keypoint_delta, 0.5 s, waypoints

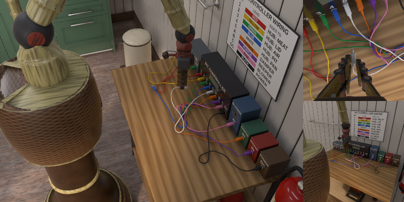R 118 991 1086, 0 100 -2, -5 -2 -100, 12. Base. Camera 1088, -2 71 70, 100 3 0

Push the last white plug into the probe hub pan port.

R497512689493499490508500515 B500500500
